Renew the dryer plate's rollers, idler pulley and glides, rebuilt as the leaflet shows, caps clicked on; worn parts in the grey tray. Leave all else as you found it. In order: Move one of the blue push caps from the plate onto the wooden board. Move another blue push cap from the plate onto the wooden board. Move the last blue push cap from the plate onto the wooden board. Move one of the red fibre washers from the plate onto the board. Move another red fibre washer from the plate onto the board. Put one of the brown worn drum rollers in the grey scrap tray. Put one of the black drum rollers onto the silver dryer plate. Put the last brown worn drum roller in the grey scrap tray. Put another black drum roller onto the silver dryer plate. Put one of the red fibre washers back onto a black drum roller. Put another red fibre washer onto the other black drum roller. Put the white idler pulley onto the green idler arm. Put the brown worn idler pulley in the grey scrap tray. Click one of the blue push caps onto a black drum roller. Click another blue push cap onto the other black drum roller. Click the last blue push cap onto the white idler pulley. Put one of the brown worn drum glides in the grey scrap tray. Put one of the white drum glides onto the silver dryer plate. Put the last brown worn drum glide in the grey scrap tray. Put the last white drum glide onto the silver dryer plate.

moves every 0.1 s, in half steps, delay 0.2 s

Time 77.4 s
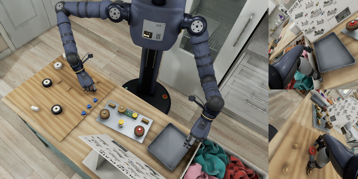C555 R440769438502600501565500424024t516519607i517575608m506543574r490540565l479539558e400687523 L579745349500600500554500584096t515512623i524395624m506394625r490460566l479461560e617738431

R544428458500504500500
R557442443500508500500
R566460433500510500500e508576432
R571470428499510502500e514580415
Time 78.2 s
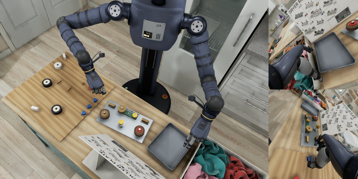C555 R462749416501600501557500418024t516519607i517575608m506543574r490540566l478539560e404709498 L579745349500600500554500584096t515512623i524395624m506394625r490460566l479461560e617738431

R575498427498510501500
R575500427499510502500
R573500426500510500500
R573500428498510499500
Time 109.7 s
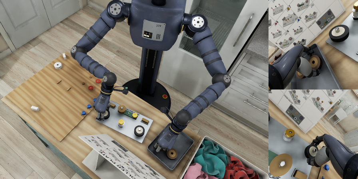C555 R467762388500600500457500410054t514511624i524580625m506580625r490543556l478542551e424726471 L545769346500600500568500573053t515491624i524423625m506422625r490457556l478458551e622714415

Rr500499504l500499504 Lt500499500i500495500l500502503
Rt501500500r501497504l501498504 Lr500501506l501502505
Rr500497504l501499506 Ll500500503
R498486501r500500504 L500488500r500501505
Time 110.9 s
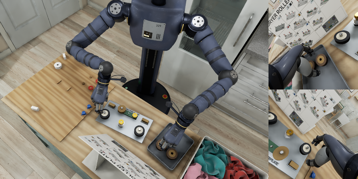C555 R465749396500600500472500404062t515508624i524585625m506585625r490540566l478539559e415718477 L555754347500600500565500576062t515492624i524415625m506415625r490460566l479461559e634705418

R488498538501462498500 L588466511502486501500
R487500542501462498500 L576472510501490498500
R488500544500462500500 L558480507501492498500
R488502544500462500500 L536490505
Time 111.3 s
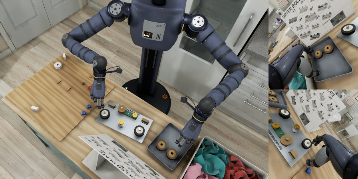C555 R463748402500600500496500400062t515508624i524585625m506585625r490540566l478539559e410714486 L571747349499600500557500582062t515492624i524415625m506415625r490460566l479461559e644702424

R488502544501464498500 L514496502
R486504546501464498500
R486506546500462500500
R488506546502462501500
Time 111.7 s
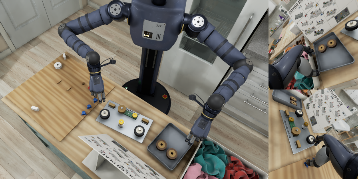C555 R460748413500600500527500404062t515508624i524585625m506585625r490540566l478539559e403705501 L580745350500600500555500584062t515492624i524415625m506415625r490460566l479461559e649699428

R488506544502464501500
R489508543501464498500
R488510544501462498500
R486510544500462500500
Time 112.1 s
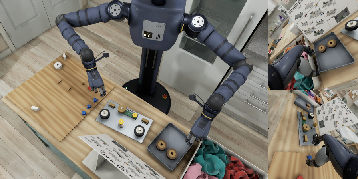C555 R458749423499600500552500415062t515508624i524585625m506585625r490540566l478539559e400697510 L580745350500600500555500584062t515492624i524415625m506415625r490460566l479461559e649699428

R486510544500462500500
R488512544500462500500
R489512543500462500500
R489512541500462500500
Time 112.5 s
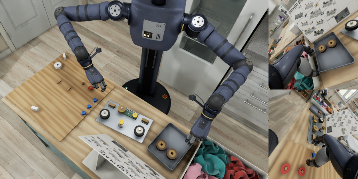C555 R455752432500600500574500432062t515508624i524585625m506585625r490540566l478539559e399691517 L580744350500600500555500584062t515492624i524415625m506415625r490460566l479461559e649699428

R490510539500462500500
R490510537502462501500
R491510533502462501500
R491512535500466500500
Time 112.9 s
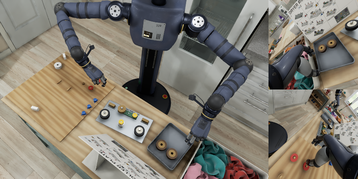C555 R453754441500600500589500455062t515508624i524585625m506585625r490540566l478539559e399688520 L580744350500600500555500584062t515492624i524415625m506415625r490460566l479461559e649699428

R489516541500474500500
R490524539502480501500
R492534531502484501500
R495534517500488500500
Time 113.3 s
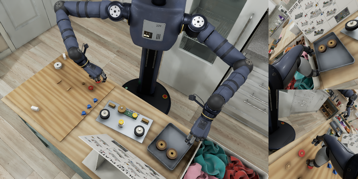C555 R451757449500600500597500476062t515508624i524585625m506585625r490540566l478539559e399686522 L580745350500600500555500584062t515492624i524415625m506415625r490460566l479461559e649699428

R498520506
R499506502
hold
hold
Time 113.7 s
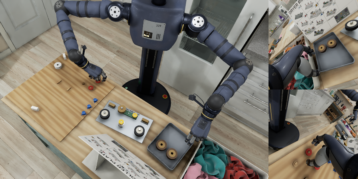C555 R450763452500600500599500483062t515508624i524585625m506585625r490540566l478539559e400687522 L580745350500600500555500584062t515492624i524415625m506415625r490460566l479461559e649699428

hold
hold
R502514501t500509500i500491500m500492500
R502526501t500513500i500488500m500488500
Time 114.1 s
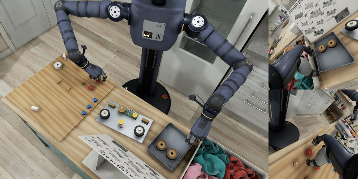C555 R450763452500600500599500483062t515508624i524585625m506585625r490540566l478539559e400687522 L580745350500600500555500584062t515492624i524415625m506415625r490460566l479461559e649699428

R502528501t500512500i500489500m500488500
R500522500t500504500i500499500m500498500
R500516500i500498500m500498500
R500508500t500501500m500498500
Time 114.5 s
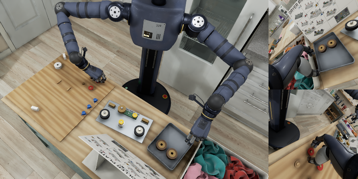C555 R450768452500600500599500483039t515520624i524574625m506574625r490540566l478539559e400690521 L580745350500600500555500584062t515492624i524415625m506415625r490460566l479461559e649699428

Rt500508499i500494500m500494499r500501498l501501499
Rt500502500i500499500m500499500r500501500l501500500
Rt500508499i500496499m500496499r500500499l500500499
Rt500498500i500502500m500502500r500500501l500500501
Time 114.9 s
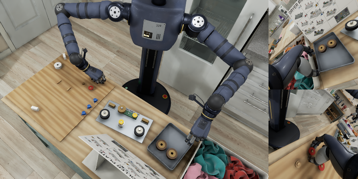C555 R450769452500600500599500483032t515524624i524571625m506570625r490541565l479539559e400690520 L580745350500600500555500584062t515492624i524415625m506415625r490460566l479461559e649699428

Rt500502500i500496500m500496500
Rt500502501m500496501r500500501
hold
Rt500499500i500501500m501500500
Rt500504499i500499500m500499499r500500499l500500499
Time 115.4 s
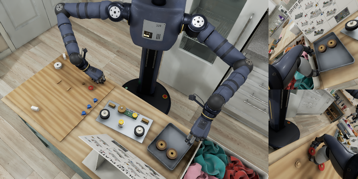C555 R450769452500600500599500483027t515525625i524568625m506567626r490540566l479539560e400690520 L580745350500600500555500584062t515492624i524415625m506415625r490460566l479461559e649699428

Rt500508498i500497499m500497498r500500497l500500497
Rl501500497
R502488501t501508498i499495499m500495498r500500497
R503474497m500495499r500500497l501501498
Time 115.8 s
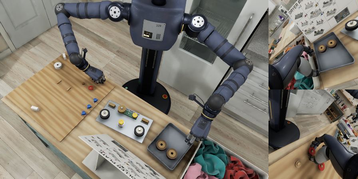C555 R450769452500600500599500483025t515527624i524567625m506567625r490540564l479539557e400690520 L580745350500600500555500584062t515492624i524415625m506415625r490460566l479461559e649699428

R510452486500502500500l500500498
R520436472502504501500r500500497l500500498
R538436452503508503500r500500497l500500498
R552446431503514505500e502546438
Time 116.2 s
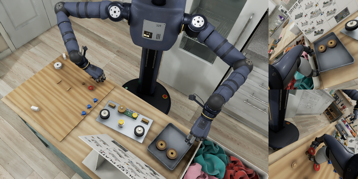C555 R452760449500600500598501482025t516527624i523567625m506567625r490540561l479539555e399689520 L580744350500600500555500584062t515492624i524415625m506415625r490460566l479461559e649699428

R561458419503516505500t500507499r500501497l500501498
R564466414502516507500
R567478412502518507500
R567484412502518507500t500508498i500497499r499501499l500501499
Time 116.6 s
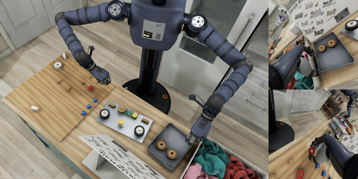C555 R464750433496600503596505472025t516526624i523566625m506566625r490541557l479540552e401701503 L580745350500600500555500584062t515492624i524415625m506415625r490460566l479461559e649699428

R567492412502518507500
R567496410502518507500
R567498410502518507500r500501499l500501499
R567500410502518507500
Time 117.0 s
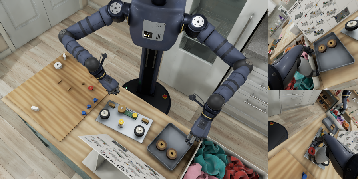C555 R478748414491599507591511459025t516527624i524566625m506566625r490542557l478541552e411710479 L580744350500600500555500584062t515492624i524415625m506415625r490460566l479461559e649699428

R567500412502518507500
R567500412500518506500
R567500412500518506500
R567502410501516504500
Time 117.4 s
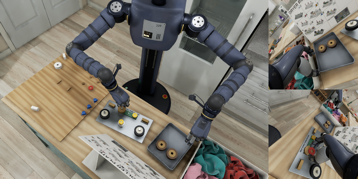C555 R492748395487599511584516448025t516527624i524566625m506566625r490542556l478542551e425712458 L580745350500600500555500584062t515492624i524415625m506415625r490460566l479461559e649699428

R565502410503516505500
R565502412502518507500
R565504412500518506500
R559510418500516506500
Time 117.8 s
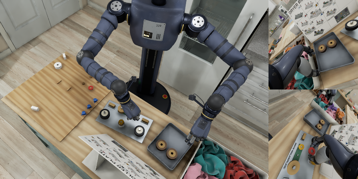C555 R507748376485598515576522438025t516527624i524566625m506566625r490542556l478542551e444709442 L580745350500600500555500584062t515492624i524415625m506415625r490460566l479461559e649699428

R542524443499512504500
R523536467498506501500
R506530485
R499514496
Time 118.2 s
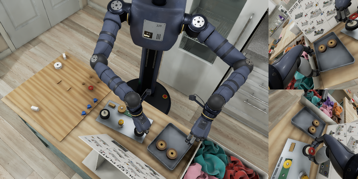C555 R516752363483597518569525432025t516527624i524566625m506566625r490542556l478542551e461707434 L580745350500600500555500584062t515492624i524415625m506415625r490460566l479461559e649699428

R498504501500500500500
R499502502500500500500
R500500500
hold
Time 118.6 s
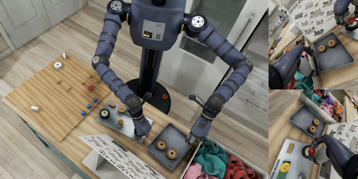C555 R516754363483597517569524432025t516527624i524566625m506566625r490542556l478542551e462707434 L580745350500600500555500584062t515492624i524415625m506415625r490460566l479461559e649699428

hold
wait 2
R498504501e494496500
R495510503
R496510501
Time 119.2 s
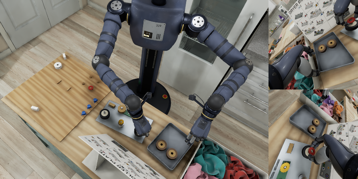C555 R516754363483597517569524432025t516527624i524566625m506566625r490542556l478542551e461707434 L580745350500600500555500584062t515492624i524415625m506415625r490460566l479461559e649699428

R498508501
R497504503497500497500
R497502505493500494500
R495502505487500486500
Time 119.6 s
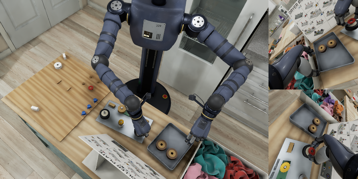C555 R516756363483597517569524432025t516527624i524566625m506566625r490542556l478542551e460708435 L580745350500600500555500584062t515492624i524415625m506415625r490460566l479461559e649699428

R495504505480500480500
R495504505481500478500
R495504505484500483500
R497504503490500489500t499507498r500501500
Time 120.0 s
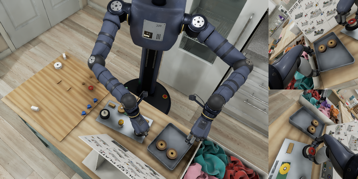C555 R515757363494600506571509430025t516527624i524567625m506567625r490542556l478542551e452714440 L580745350500600500555500584062t515492624i524415625m506415625r490460566l479461559e649699428

R499506502
hold
R500502500
hold
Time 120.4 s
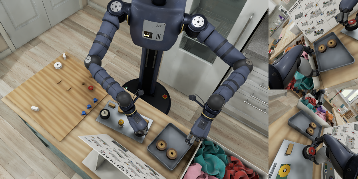C555 R515757364500600500571500430025t515527624i524567625m506567625r490543556l478542551e449717443 L580745350500600500555500584062t515492624i524415625m506415625r490460566l479461559e649699428

hold
Rt500504499i500499500m500498499
Rt501500500i500500501m500499500
Rt500498500i500502500m500502500
Rt500497500i500503500m500503500
Rt499496500i500504499m500504500
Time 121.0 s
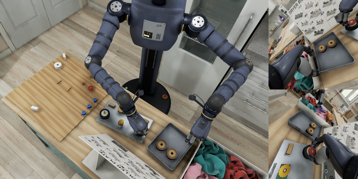C555 R515758364500600500571500430026t515526624i524567625m506567625r490543556l478542551e450717443 L580745350500600500555500584062t515492624i524415625m506415625r490460566l479461559e649699428

Rt500494500i500507500m500509500r500499502l500499501
Rt500494500m500507500r500500504l501497503
Rr500499505l501498506
Rm500501500r500497505l500499504
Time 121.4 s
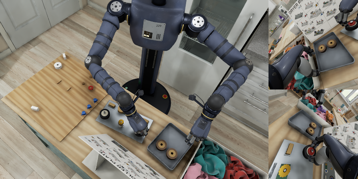C555 R515758364500600500571500430035t515522624i524572625m506572625r490543556l478542551e450717443 L580745350500600500555500584062t515492624i524415625m506415625r490460566l479461559e649699428

Rr500497504l500500502
R498486501t500499501i500501500r500498503l500500502
R494462507r500500502
R477450523r500500502
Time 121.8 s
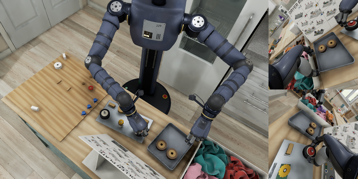C555 R515758364500600500571500430043t515518624i524575625m506577625r490540563l478540556e449716443 L580745350500600500555500584062t515492624i524415625m506415625r490460566l479461559e649699428

R452456549500502500500l500500502
R431472566500504500500r500500502
R422488574
R421498578502502501500l501500501e417500571
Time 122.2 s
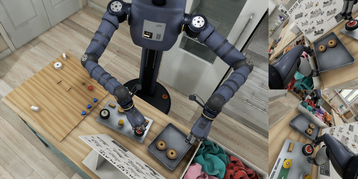C555 R508749371500600500571500429044t515517625i524576625m506577625r490540565l478540558e438715449 L580745350500600500555500584062t515492624i524415625m506415625r490460566l479461559e649699428

R423500579502504501500l501499501e420494576
R424500577
R422502576502502501500
R421502578502502501500
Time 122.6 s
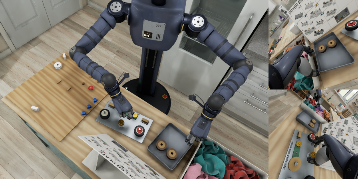C555 R492748387500600499569500427044t515517625i524576625m506577625r490540566l479539560e421715465 L580745350500600500555500584062t515492624i524415625m506415625r490460566l479461559e649699428

R421500578502504501500
R421500578
R422502576501502498500
R424508577501502498500
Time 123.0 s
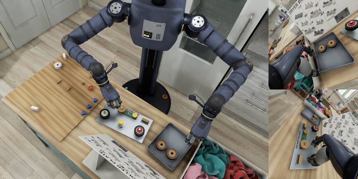C555 R475748404499600500567500426044t515517625i524576625m506577625r490540566l479539560e408710485 L580745350500600500555500584062t515492624i524415625m506415625r490460566l479461559e649699428

R424512577502504501500
R424518575502504501500
R425524573
R427532572500502500500
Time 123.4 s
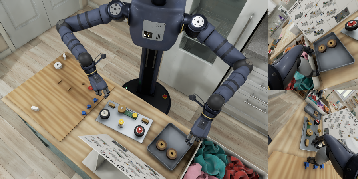C555 R460749418500600500566500424044t515517625i524576625m506577625r490540566l479539560e402702503 L580745350500600500555500584062t515492624i524415625m506415625r490460566l479461559e649699428

R430536570500504500500
R441540557
R462542535
R483536516
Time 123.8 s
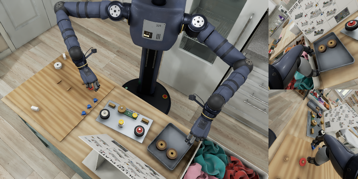C555 R445755434500600499564500423044t515517625i524576625m506577625r490540566l479539560e399686522 L580744350500600500555500584062t515492624i524415625m506415625r490460566l479461559e649699428

R495522505
hold
hold
hold
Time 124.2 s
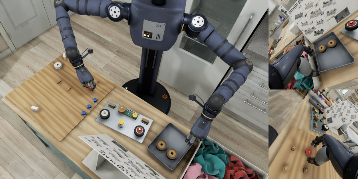C555 R439762439500600500564500423044t515517625i524576625m506577625r490540566l479539560e400682524 L580745350500600500555500584062t515492624i524415625m506415625r490460566l479461559e649699428

hold
hold
R502514501t500503500i500499500m500499500
R504526499t501507499i499497500m500497499r500501498l500501498
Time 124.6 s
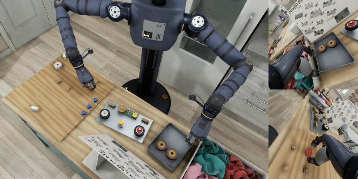C555 R440763439500600500564500423044t515517625i524576625m506577625r490540566l479539560e400682524 L580745350500600500555500584062t515492624i524415625m506415625r490460566l479461559e649699428

R504528501t500502500i499500500m500499500r500501500l500500499
R502522501t500505499i500497500m500497500r500500499l500500499
R500516500t500499500r500500501l500500501
R500508500t500503500i500498500m500499500
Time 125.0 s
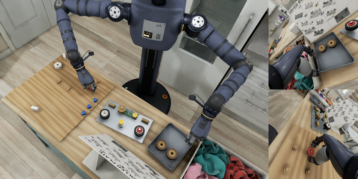C555 R440768439500600500564500423038t515521624i523575625m506575625r490540566l479539559e400685523 L580745350500600500555500584062t515492624i524415625m506415625r490460566l479461559e649699428

Rt500499500i500499500m500499500
R500500500
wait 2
Rt500504500i500496500m500495500
hold
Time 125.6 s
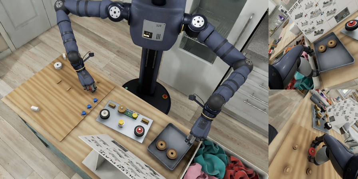C555 R440769438500600500564500423036t515522624i524572625m506573625r490540566l479539560e400686523 L580745350500600500555500584062t515492624i524415625m506415625r490460566l479461559e649699428

Ri500496500m500495500
Rt500503500i500496500m500496500
Rt500501500i500499500m500499500
Rt500506499i500499500m500498499r500500498l500500498
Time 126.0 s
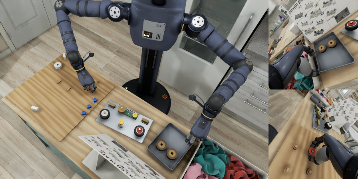C555 R440769438500600500564500423027t515525624i524568625m506568625r490540566l479539560e400686523 L580745350500600500555500584062t515492624i524415625m506415625r490460566l479461559e649699428

Rt500508498i499498499m500497498r500500497l501500497
Rt500509498i499496499m500495498
R500494500r500500497l501501497
R500484500t500507499r500500497
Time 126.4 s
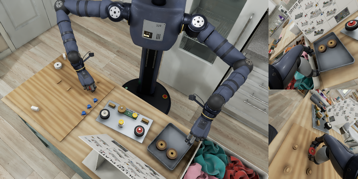C555 R440769438500600500564500423025t516527624i523567625m506567625r490540564l479539557e400686523 L580745350500600500555500584062t515492624i524415625m506415625r490460566l479461559e649699428

R503468495502502501500t500504499i500499500m500496499l500500498
R508450486r500500497l500500498
R519442466503504503500
R532442442507508504500r500501498
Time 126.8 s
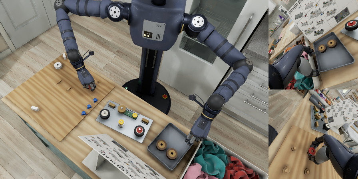C555 R441764438500600501563501422025t516527624i523566625m507567625r490540561l479540555e400685523 L580744350500600500555500584062t515492624i524415625m506415625r490460566l479461559e649699428

R541452422509512505500e502568424
R544464412511514507500
R547472409511514507500
R549476410511514507500
